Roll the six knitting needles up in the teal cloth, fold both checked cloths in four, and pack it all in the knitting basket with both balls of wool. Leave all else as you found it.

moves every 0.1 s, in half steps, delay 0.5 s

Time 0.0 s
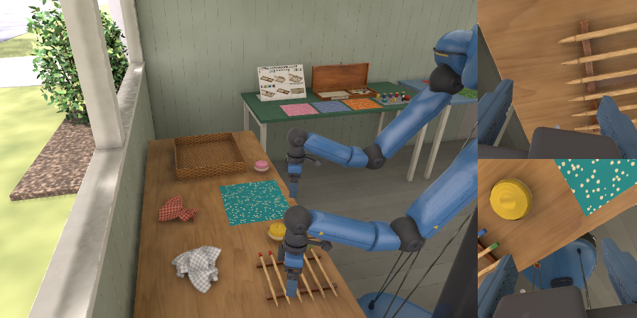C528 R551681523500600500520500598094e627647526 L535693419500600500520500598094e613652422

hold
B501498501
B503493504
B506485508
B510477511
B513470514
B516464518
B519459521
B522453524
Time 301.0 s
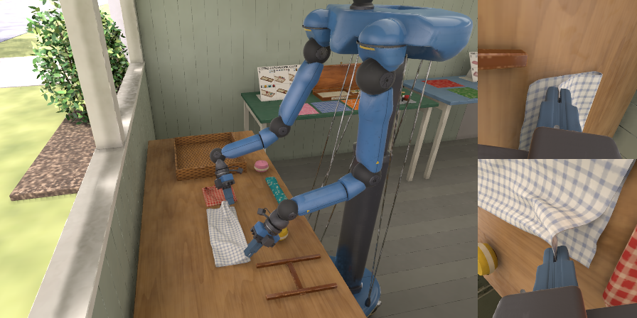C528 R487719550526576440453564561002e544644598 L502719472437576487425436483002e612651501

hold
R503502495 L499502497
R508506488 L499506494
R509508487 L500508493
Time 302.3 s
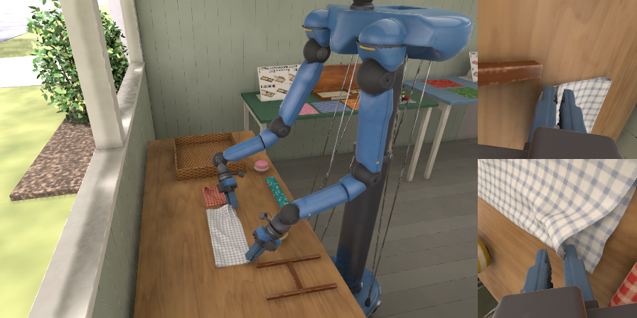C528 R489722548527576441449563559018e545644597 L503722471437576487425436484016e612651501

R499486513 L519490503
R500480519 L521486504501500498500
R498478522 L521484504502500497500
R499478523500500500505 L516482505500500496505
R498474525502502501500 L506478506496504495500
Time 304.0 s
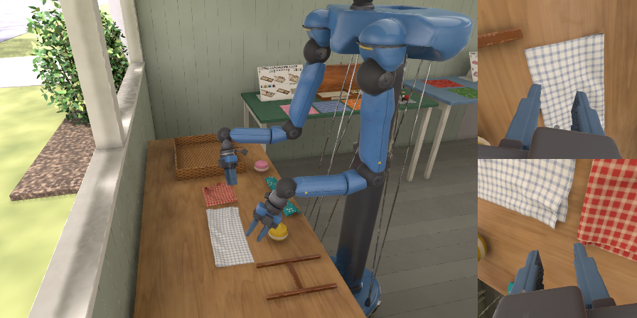C528 R487701568513588454454546576040e559649602 L507704481451586490414453519040e615650501

hold
hold
L498498499
R500498500e497510501 Le497512501
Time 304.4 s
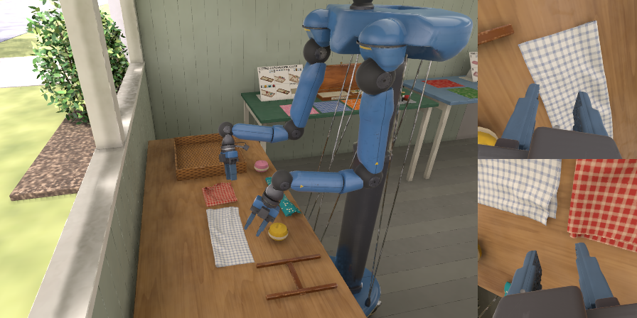C528 R487698571509591459456541580040e561649602 L507700484454588489414458529040e613651500

Re496522500 L500498500e497522501
Re496528500 Le497530501
Re494530498 Le496532500
Re493534500 Le496536500
Re491536499 Le493538500
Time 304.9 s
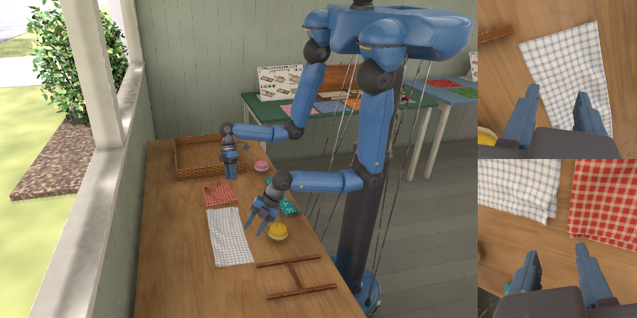C528 R487698571508591459456540580040e562649602 L507700484454588490414458529040e613651500

Re491536499 Le491540499
Re491536499 Le491538499
Re491532499 Le491536499
R500500500e491526499 L500500500e491530499
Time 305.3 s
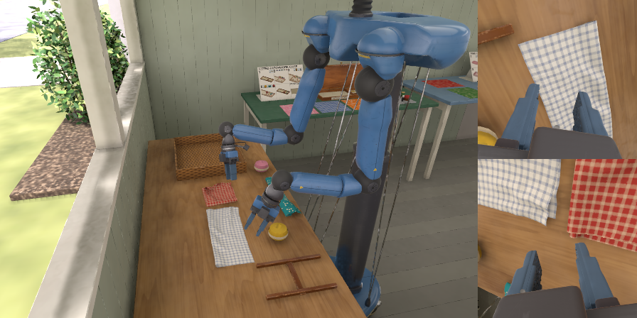C528 R487698571508591459456540580040e561655602 L507700484454588490414458529040e613657500

Re491520499 Le491524499
R500500500 L500502500
Re496508500 Le497508501
hold
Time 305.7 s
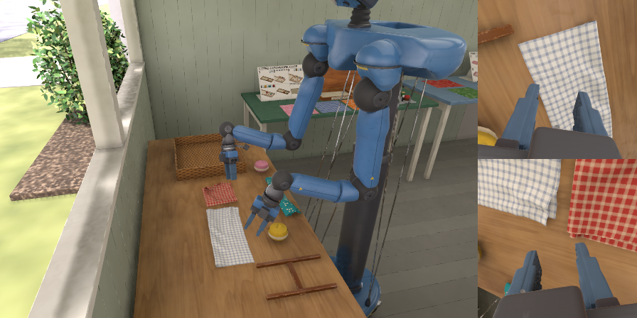C528 R487698571508591459456540580040e560663602 L507700484454588490414458529040e611665499

hold
hold
hold
R498504506 L495502511499506497500
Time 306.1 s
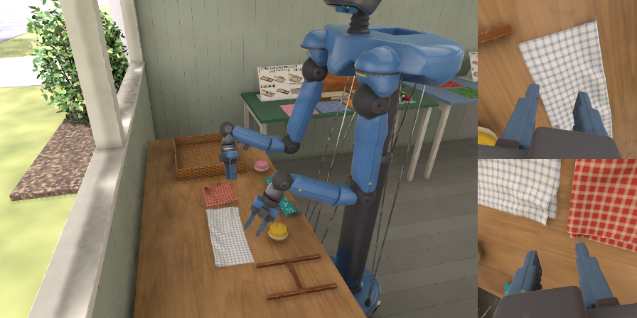C528 R487698571508591459456540580040e558668602 L507700484454588490414458529040e610670499

R494506513503504502500 L490504522497512493500
R491506518505506503500 L486504534495516490500
R490506522507506504500 L481504540496520488503
R488508526507508504500 L479506548494524487500
R484510528508510505500 L475508553494526487500
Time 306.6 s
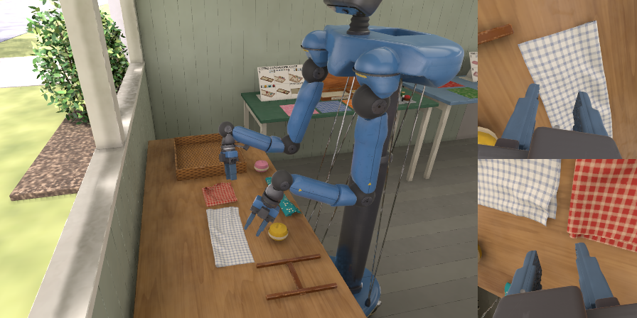C528 R487698571508591459456540580040e558668602 L507700484454588490414458529040e610671499

R485510531508510505500 L475508558494528484500
R485508531508510505500 L475508558494530484500
R486508529508510505500 L475508558494530484500
R487510527507510507500 L475508558494528484500
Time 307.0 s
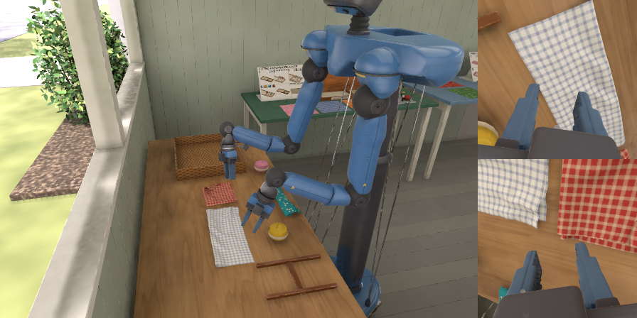C528 R485699575505592462458537583040e559669602 L503701490459591492415465540040e604671498

R487510525507510507500 L476508556494528484500
R489508521507508504500 L478510552494528487500
R489506517508506503500 L479510551496526488500
R489506517509506501500 L478510552499526487500
